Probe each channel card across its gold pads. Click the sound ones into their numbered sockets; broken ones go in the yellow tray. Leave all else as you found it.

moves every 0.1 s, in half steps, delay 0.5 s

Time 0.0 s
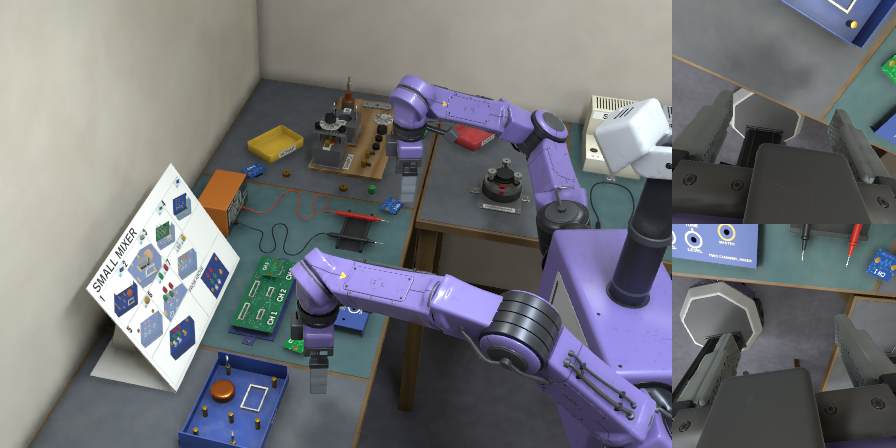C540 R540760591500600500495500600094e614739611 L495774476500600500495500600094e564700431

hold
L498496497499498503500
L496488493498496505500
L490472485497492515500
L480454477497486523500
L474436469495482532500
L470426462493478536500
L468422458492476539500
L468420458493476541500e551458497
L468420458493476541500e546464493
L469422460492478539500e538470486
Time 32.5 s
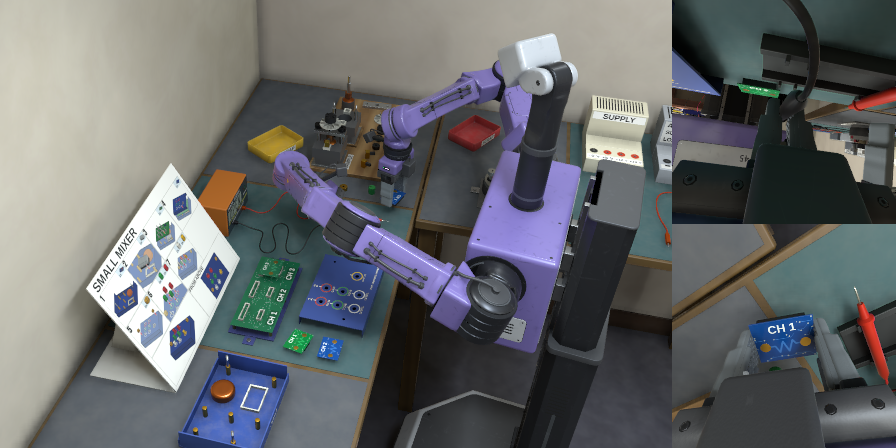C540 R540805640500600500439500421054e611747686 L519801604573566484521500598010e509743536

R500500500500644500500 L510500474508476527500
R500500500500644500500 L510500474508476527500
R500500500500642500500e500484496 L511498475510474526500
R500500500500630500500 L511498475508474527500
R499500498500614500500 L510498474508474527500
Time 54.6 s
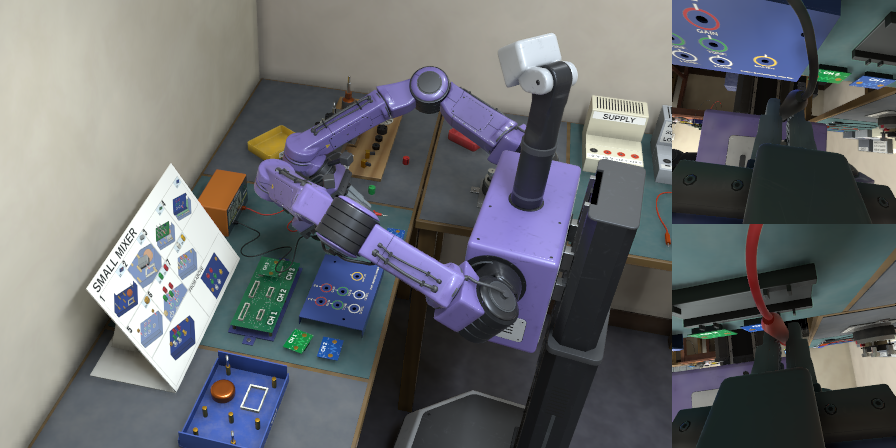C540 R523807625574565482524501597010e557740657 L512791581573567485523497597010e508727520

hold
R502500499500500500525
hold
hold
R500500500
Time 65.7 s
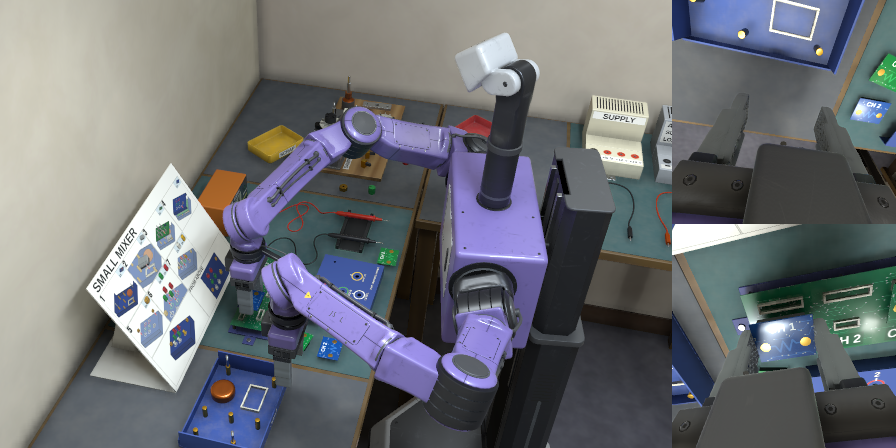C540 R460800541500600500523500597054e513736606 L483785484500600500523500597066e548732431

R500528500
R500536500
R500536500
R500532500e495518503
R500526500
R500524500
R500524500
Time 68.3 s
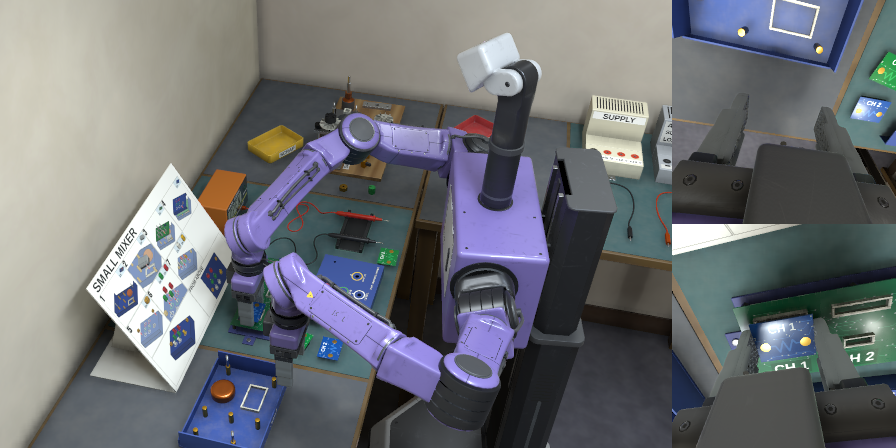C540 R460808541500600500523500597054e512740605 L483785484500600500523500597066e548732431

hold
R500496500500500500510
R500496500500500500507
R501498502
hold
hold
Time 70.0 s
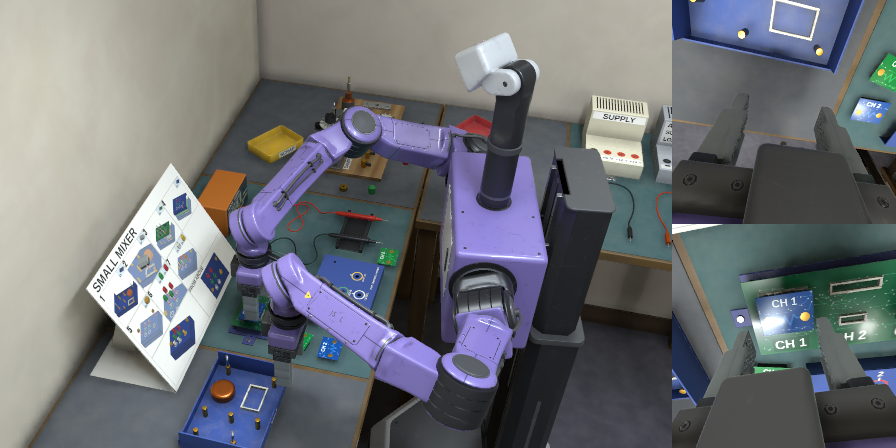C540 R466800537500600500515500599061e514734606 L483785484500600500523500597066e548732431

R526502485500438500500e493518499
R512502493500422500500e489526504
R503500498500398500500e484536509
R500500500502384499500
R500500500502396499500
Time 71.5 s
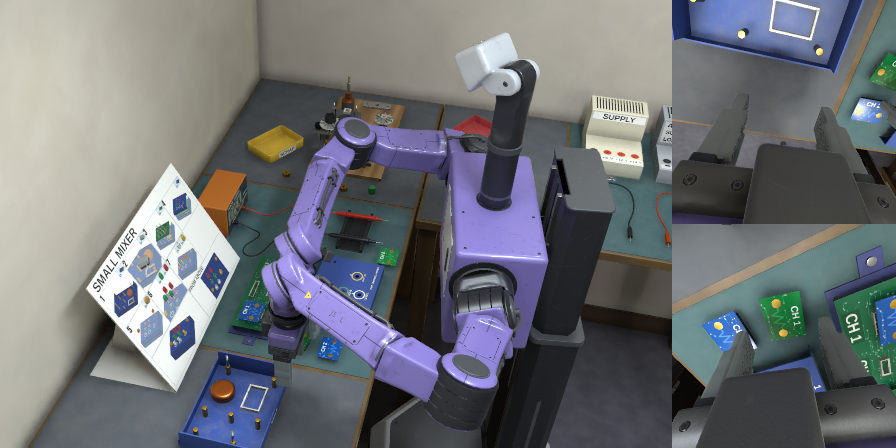C540 R485805526500600500410500543064e511743606 L483785484500600500523500597066e548732431

R500512500500500500489
R499524498
R502532499e496524500
R500534500
R502528499
R500520500
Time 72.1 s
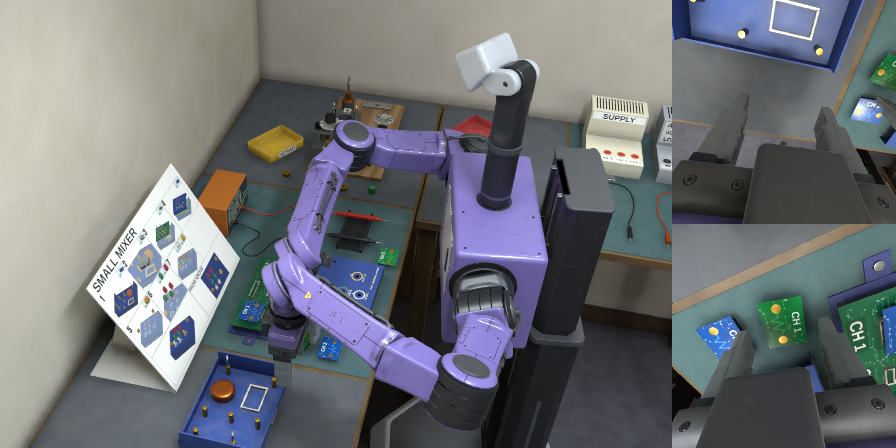C540 R485807526500600500410500543064e511744605 L483785484500600500523500597066e548732431

hold
hold
hold
hold
R500500500500500500478
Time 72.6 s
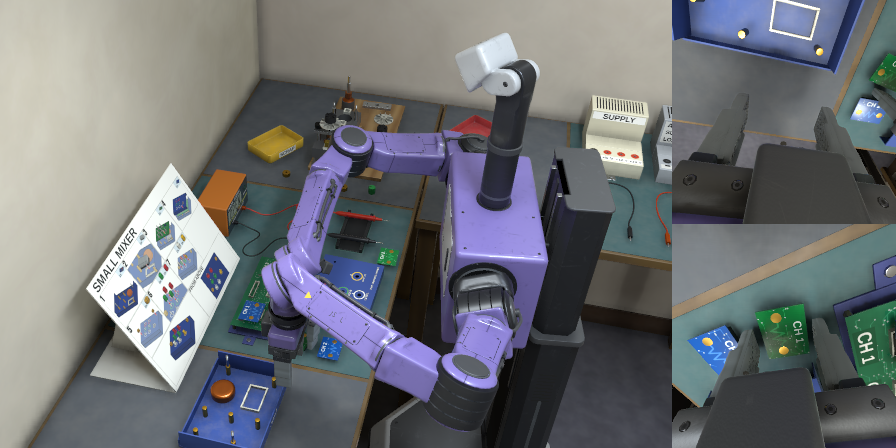C540 R485812526500600500410500543053e510748605 L483785484500600500523500597066e548732431

hold
hold
hold
hold
hold
R500486500 L503500505
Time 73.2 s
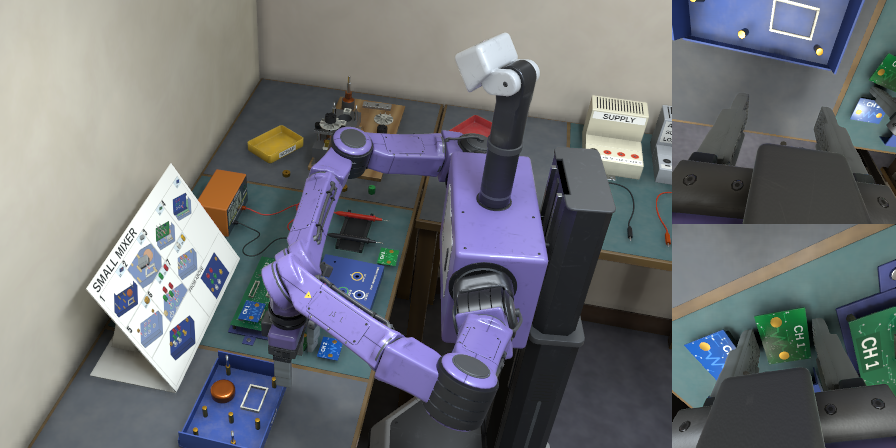C540 R485813525500600500410500543043e510749605 L483785484500600500523500597066e548732431

R499468503 L507502512e496504500
R499440510 L516504528e489506501
R499424523 L522506543e485508502
R496426555500502500500 L530508559e479502507
R493440586500506500500 L535510572e478490514
R491454615 L539510579e476476523
R491462631500508500500 L542512584e474468528
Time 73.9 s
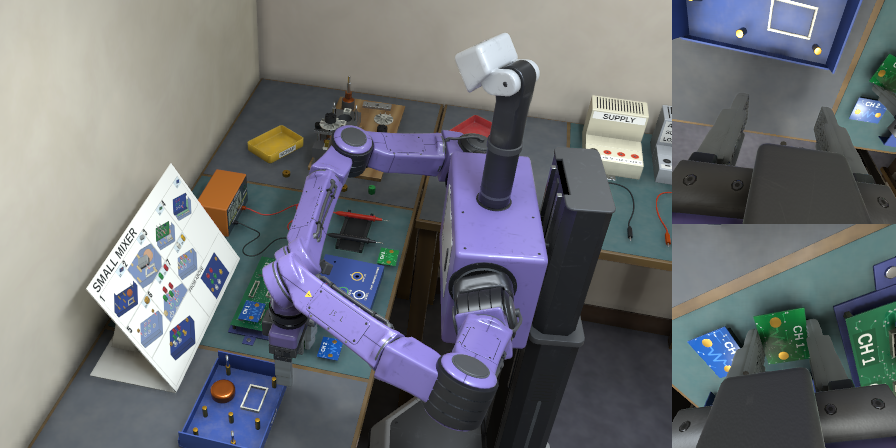C540 R485811526500600500410500543042e510748605 L483785485500600500523500597066e547732431

R490468638502508499500 L542510584
R489472641502508499500e527490622 L544512583
R489476641501508497500e535494620 L544512583
R490478643501508497500e542498616 L544512583
R488482644502508499500e548502611 L542512584
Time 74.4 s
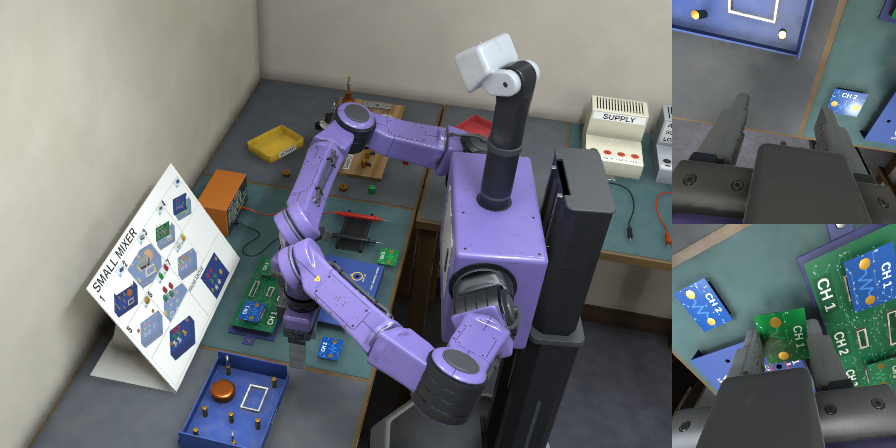C540 R484798539499600499411500545042e511740617 L489787498500600500523500597066e544731433

R488486644502508499500e552508606 L542512584
R490492643502508499500e556514601 L542512584
R488496644502508499500e560518595 L542512584
R489500646502508499500 L545512585
R489502646500508500500 L545512585
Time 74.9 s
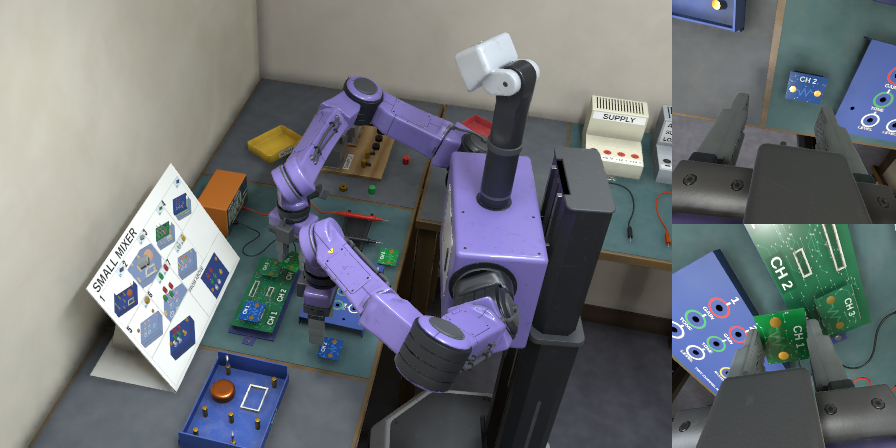C540 R481792570500600499413500550042e518737646 L499789516500600499523501597066e536721443

R489502646500508500500 L544512583e470468578
R490502643500508500500 L542512584e471472580
R487500642502508499500 L542510584e472476582
R487500642502506499500 L542512584e477478586
R488500644502508499500 L542512584e482480588
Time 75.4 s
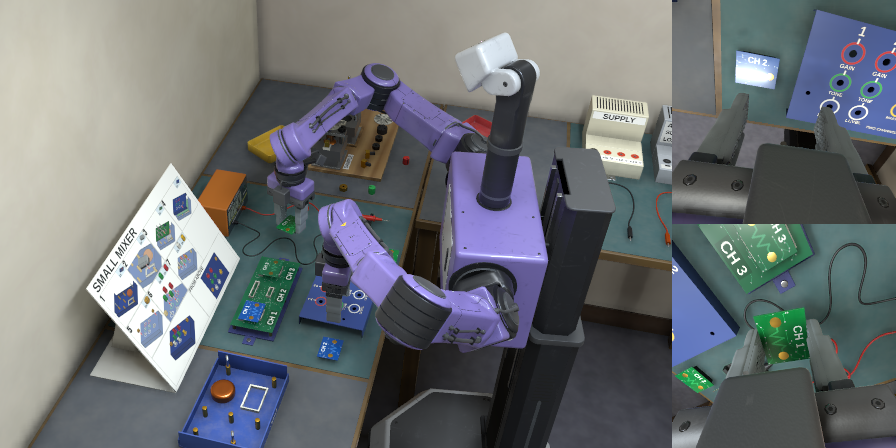C540 R478791599500600499416500555042e530741665 L507792533500600499523501597066e530713457

R490500643 L542512584e485484588
R490500643502508499500 L542510584e488486589
R490500643500508500500 L542510584e491490590
R490500643500508500500 L542512584e495492590
R490502643501508502500 L542512584e499496590
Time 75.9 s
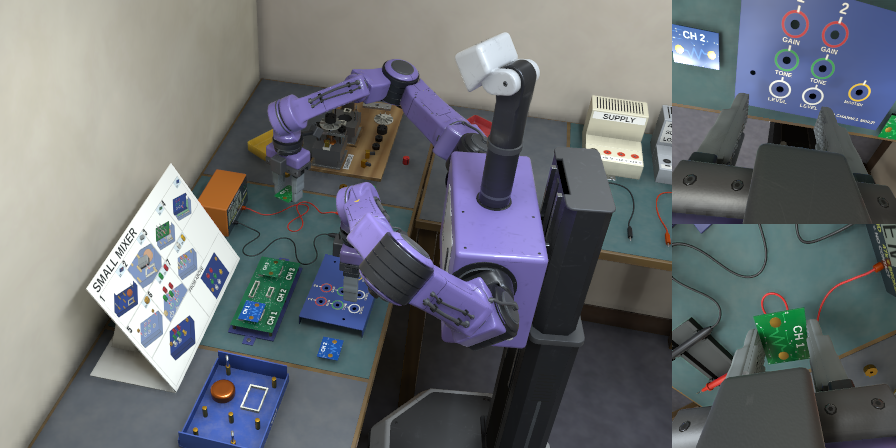C540 R475791627500600499419500559042e543745677 L515794550500600499523501597066e524707474

R490502643503508501500 L542512584e502498590
R489502641503508501500 L542512584e506502588
R488504639502508499500 L541510582e507504587
R488510639500508500500 L543512581e511508585
R488518639500508500500 L541512578e513510582
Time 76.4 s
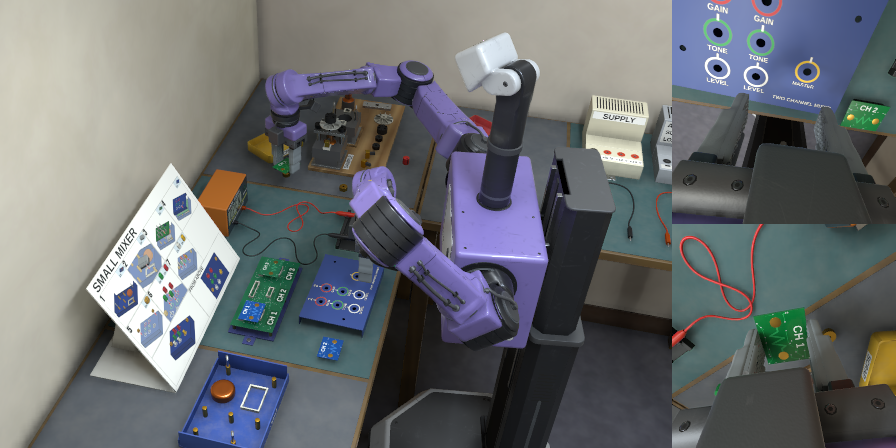C540 R473791656500600499422501563042e552749683 L524797567500600500523501597066e522705492

R488526639501508502500 L538518573e513514577
R488532635503508501500 L528524555e509516561
R488532623503506501500 L518532536e505516545
R491528599503506501500 L510532517e499514528
R493520570 L504526507
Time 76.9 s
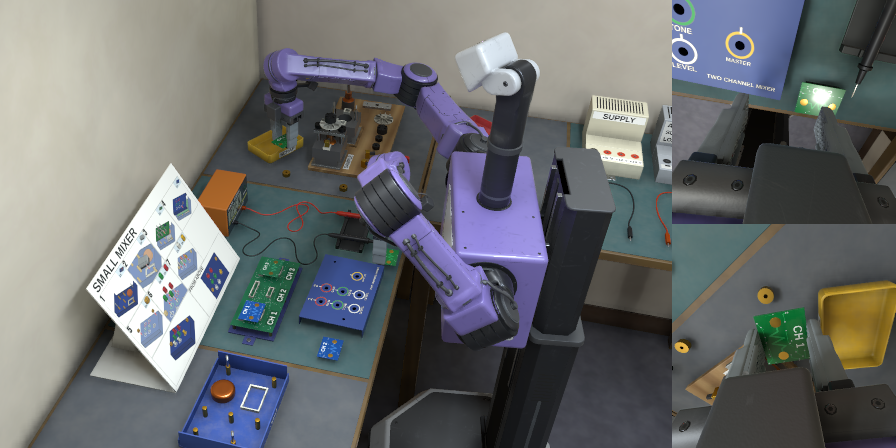C540 R470793684500600499426501567042e553751684 L532799584500600499523501597066e524706510

R495510540 L503516501
hold
R498500505
hold
hold
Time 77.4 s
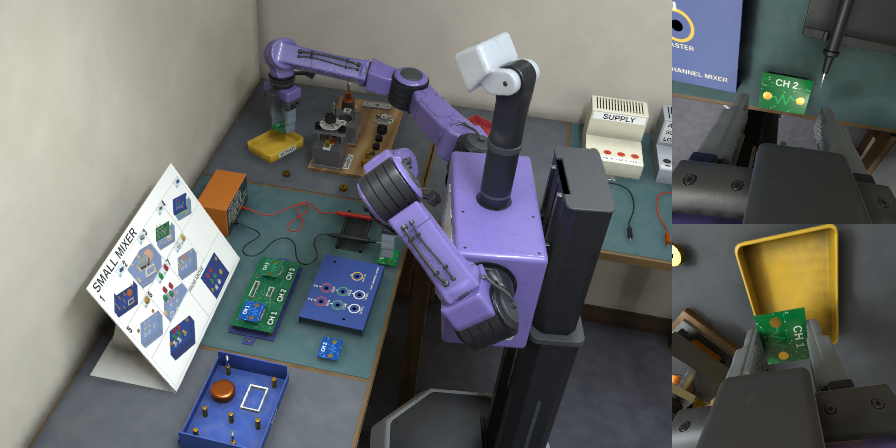C540 R468799708500600499429501570042e547753681 L536805592500600500523500597066e525709519

R497526495 L499514498500500500497
R497550490500498500500 L497526499500500500496
R497568490 L497538499
R497566495 L498540501
R499550498 L500534500
R500532500 L502524499
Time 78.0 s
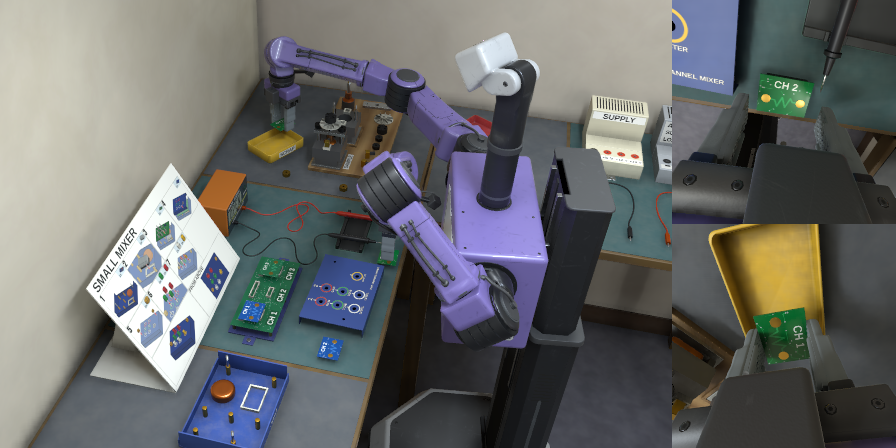C540 R468799710500600500429500571042e546753681 L536806592500600500523500597066e525709520

R500516500 L501514497
hold
R500502500
L500500500
hold
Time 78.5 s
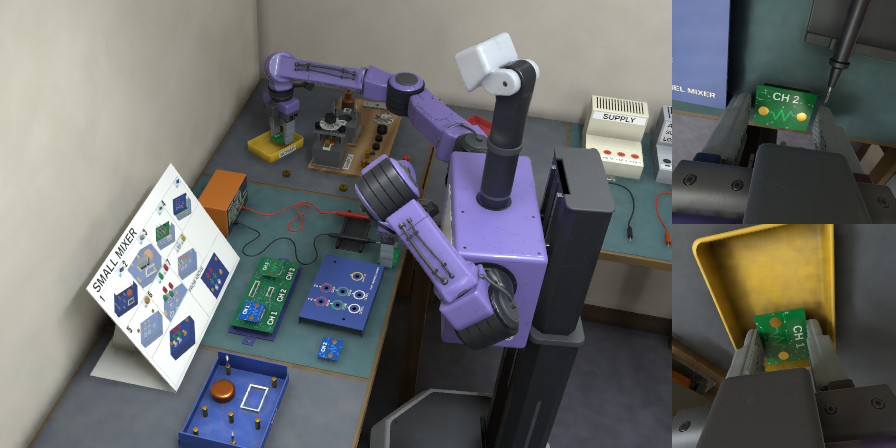C540 R467811709500600500429500570042e546756681 L535813592500600500523500597062e524711523

hold
L500500500500500500482
hold
hold
hold
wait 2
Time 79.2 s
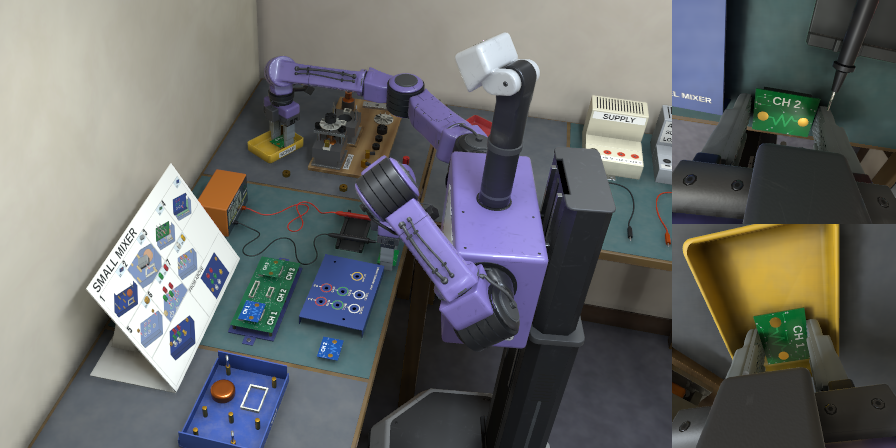C540 R467812709500600500429500570042e547757681 L535814592500600500523500597062e524711523

R500500500500500500510
R500500500500500500507
hold
hold
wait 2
R501488497 L500492500
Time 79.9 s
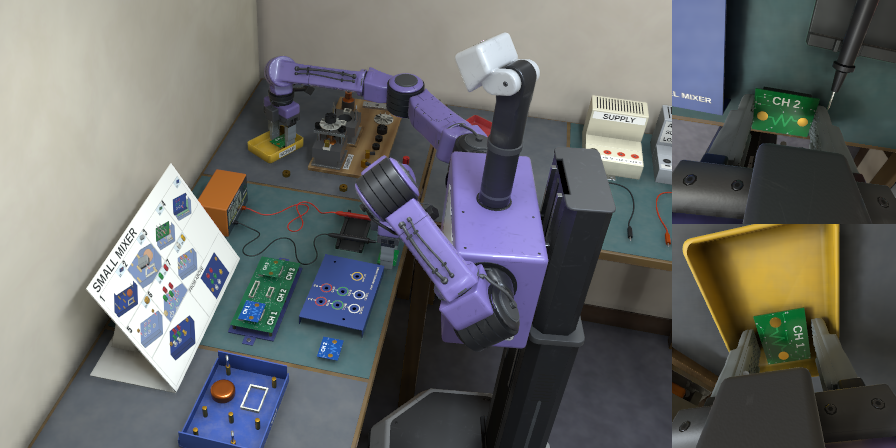C540 R467812709500600500429500570049e547757681 L535814592500600500523500597054e524711523

R501472497 L500482500
R501444497e500488500 L500460500e499490482
R502420495e499482498 L499444498e502484474
R504408482 L490434494e499482466
R506410465500498500500 L478436489e498484460
R511426434500494500500 L452450476e487492452
R515442407500492500500 L426468466e477500446
R520460384500490500500 L401484454e467508441
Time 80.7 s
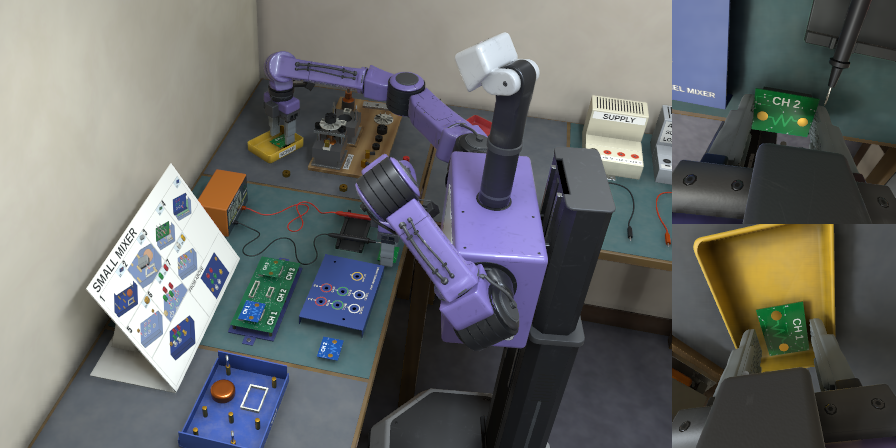C540 R467806709500600500429500570049e547755681 L535809592500600500523500597054e524710521

R522472371499490498505 L388494448e463516438
R525486365499488498500 L381500443e462520436
R525492360499488498500 L378502442e464524440
R525500360499488498500 L377502443e468526442
R524502358497488499503 L377502443e471528448
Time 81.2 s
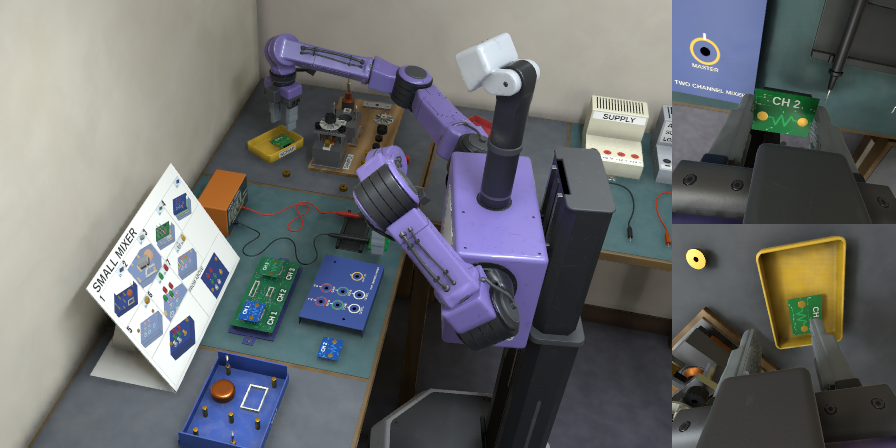C540 R470791696499600500426499567049e552751683 L525800587500600500523500597054e522708511

R525506360497488499500 L377502443e473530451
R524506358497488499500 L378502442e473530456
R524506358499488498500 L378502442e474532462
R524504358499488498503 L378500442e476532465
R526504357499488498500 L382502444e478534473
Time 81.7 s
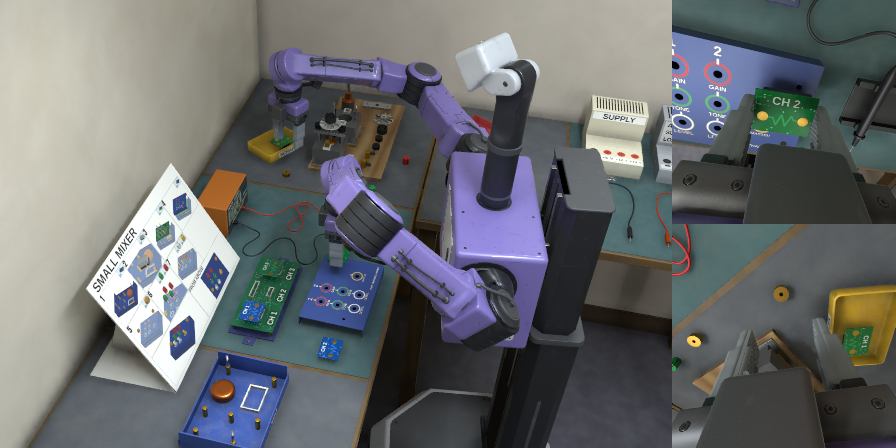C540 R475789669499600501421499561057e556750685 L501800576500600500523500597054e514713499

R526506357497488499500 L391502448e479532479
R527506359497488499500 L413502459e485526485
R525506360497488499503 L438500470e489520492
R524504366500490500500 L465500483
R521504374500490500500
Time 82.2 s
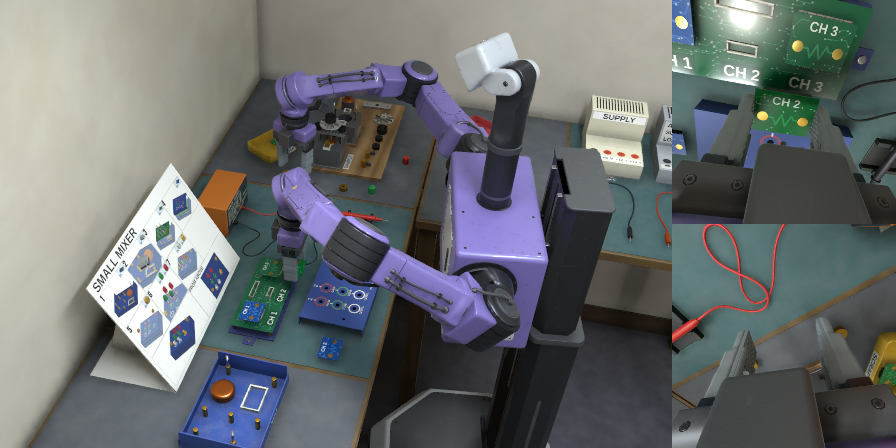C540 R480790641499600501416499555060e551748683 L477800564501600500523500597054e509720491

R518502396500492500500
R514502426497494499500
R509502458
R505500481497498499503
R501500493
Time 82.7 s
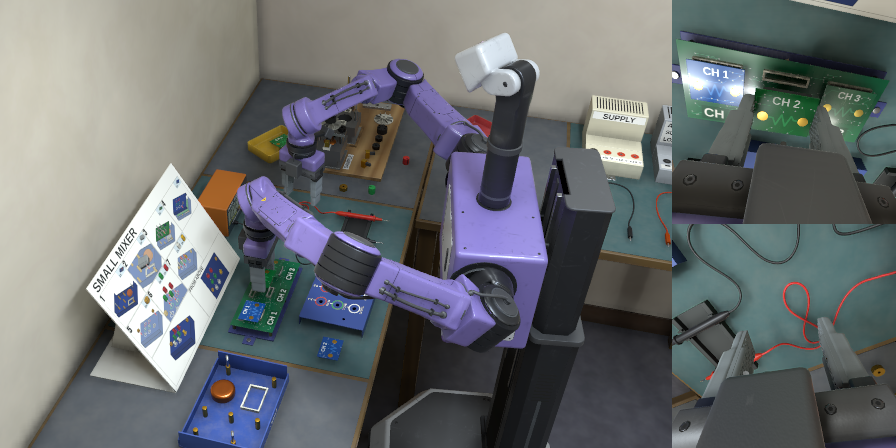C540 R485791613500600501412499548063e541744675 L465800558500600500523500597054e507724489

hold
hold
R500500500
hold
hold
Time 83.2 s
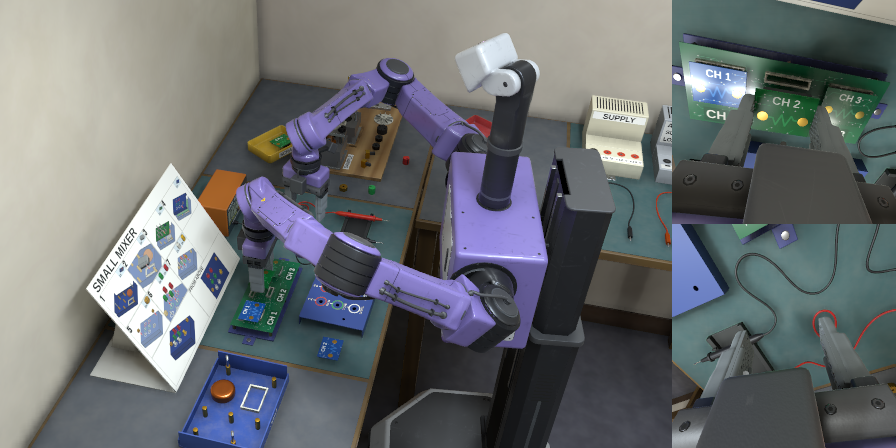C540 R487791604500600500411500546066e536741671 L464800558500600500523500597054e507724489

L500506500
L500514500
L500526500500502500500
L500534500
L501536502
L500532500
L500526500
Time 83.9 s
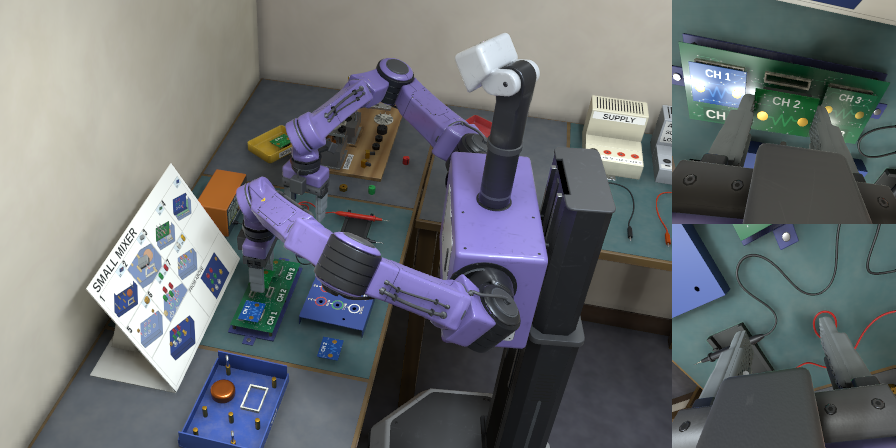C540 R487791604500600499411500545066e536741671 L464801558500600500523500597054e507724489

L500524500
L502522499
L500526500
L500526500
L500530500
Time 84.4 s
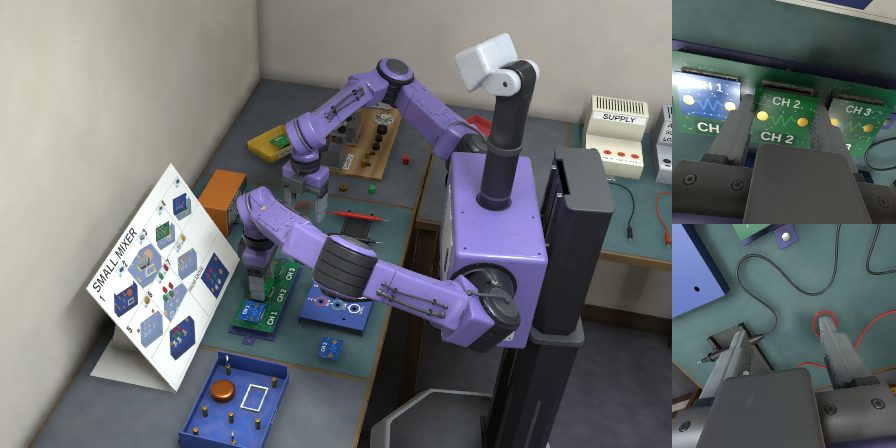C540 R487791604500600499411500545066e536741671 L464807558500600500524500597054e506726489

hold
hold
hold
L500532500
L499534498
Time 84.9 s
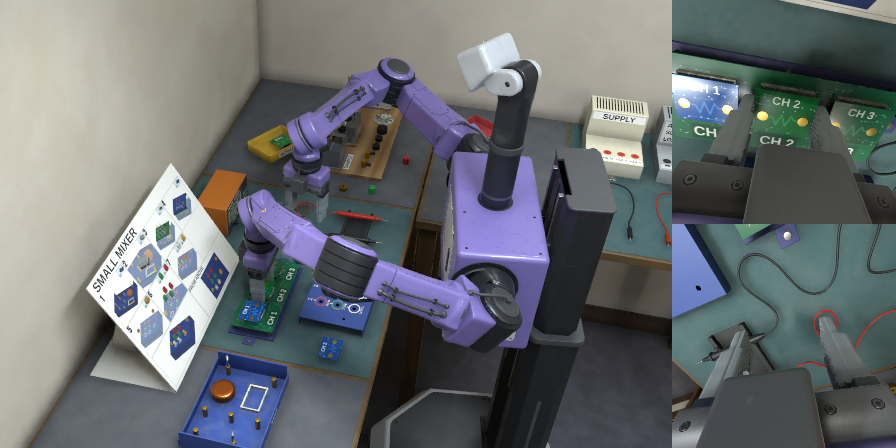C540 R487791603500600499411500545066e536741671 L465808558499600500524500597054e505726490

L499536498e489520501
L499538498
hold
L500538500
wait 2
L500534500
L500532500
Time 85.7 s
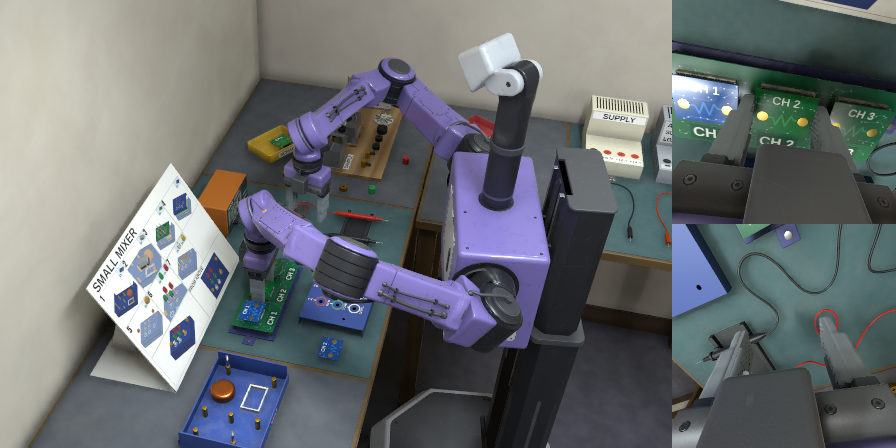C540 R487791603500600499411500545066e536741671 L465808558499600500524500597054e505727490

L500524500
L500516500
L500508500
L500502500
L500500500
L500498500
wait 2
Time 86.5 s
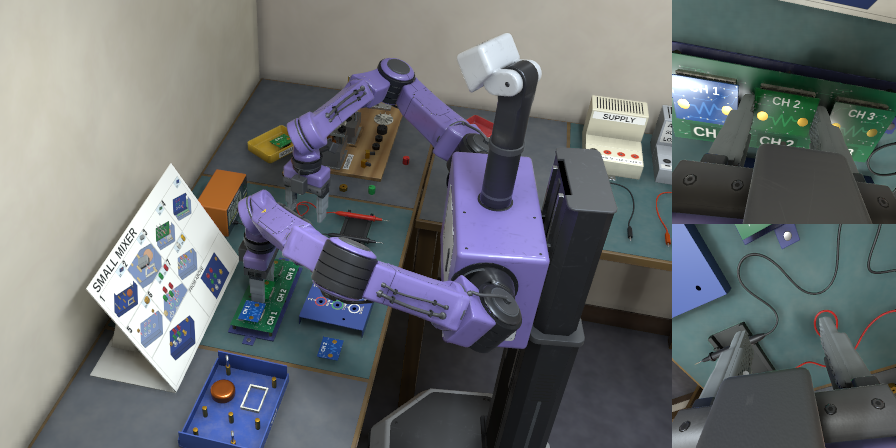C540 R487791603500600499411500545066e536741671 L465808558499600500524500597054e505727490

L500498500499500498510
L500498500499500498506
L500498500
hold
hold
hold
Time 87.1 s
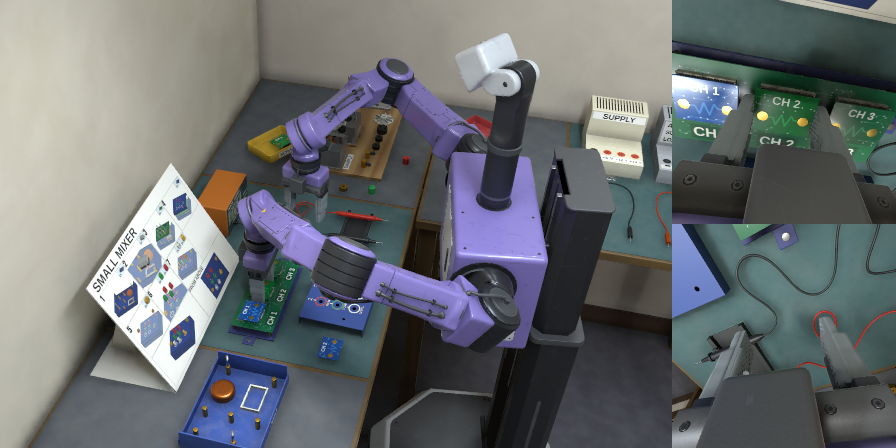C540 R487791604500600499411500545066e536741671 L464808558500600500524500597064e505727489

R502502487 L500490500
R505504472501498502500e483502486 L502478499
R510508440501494502500e468496472 L503456496
R515510412500492500500e450496452 L504440486
R520514388500490500500e442488436 L506436462
R522514375500490500500e437488423 L513444433
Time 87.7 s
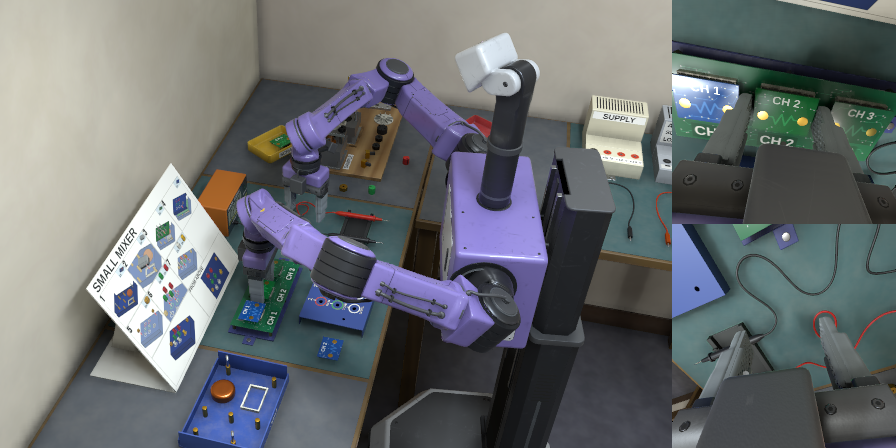C540 R487791603500600499411500545066e536741671 L464808558500600500524500597060e505727490

R524516370500490500500e436488414 L520458404e533478406
R525516367500490500500e439490406 L526468382500500500505e541484388
R524516366500488500500e442492400 L528476370e548492380
R524516366498488501500e448494394 L530478364500500500505e556498379
R522516367498488501500e455498390 L532480363e563506383
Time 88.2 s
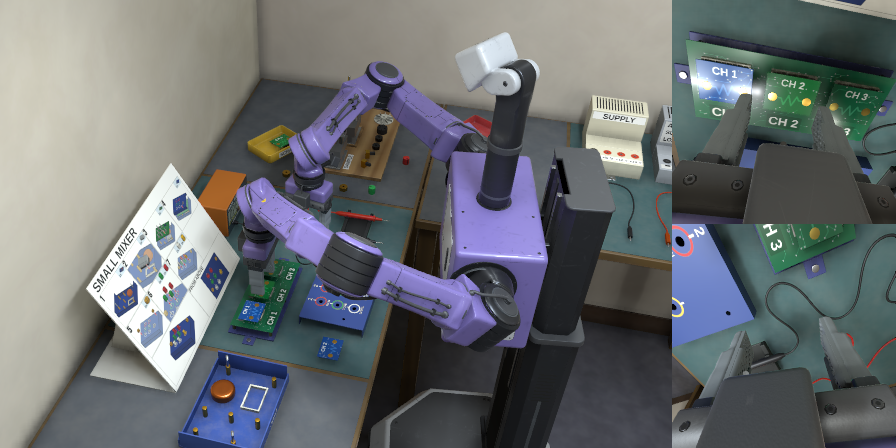C540 R490793587500600500409500541066e527740662 L465798553500600500524500597060e509721485

R523516368498490501500e462500386 L532480363499500498505e569514386
R523516368498490501500e469504382 L532480363e572522391
R523514368498488501500e474506379 L530480364497500499504e577530395
R523514368498488501500e482510377 L530478364e580540401
R524516370498488501500e490514375 L530480364497500499505
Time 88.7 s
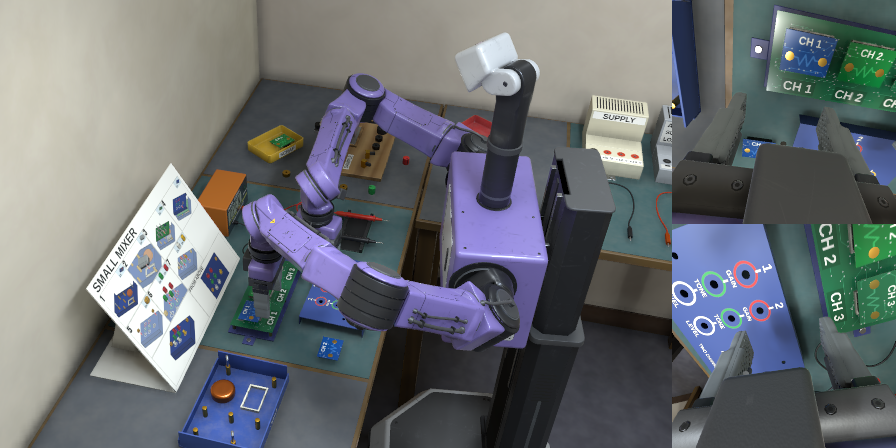C540 R495796560500600500406500534066e516738641 L471792529499600501524500597070e519720461

R522522383498490501500e497518387 L529480367
R516530402e500524406 L527482375499500498510
R510536435498496501500 L523486401
R503538469 L516490429
R500526491 L510494460
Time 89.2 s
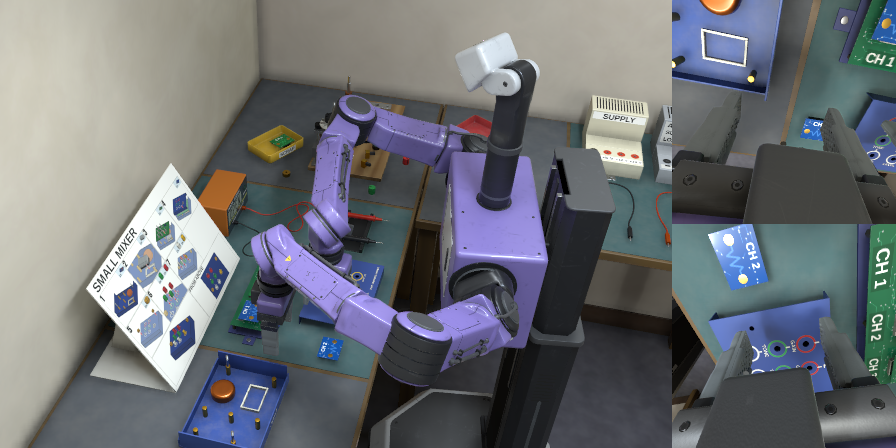C540 R500799534500600500403500526066e511739617 L477787502499600500523500597084e535726440

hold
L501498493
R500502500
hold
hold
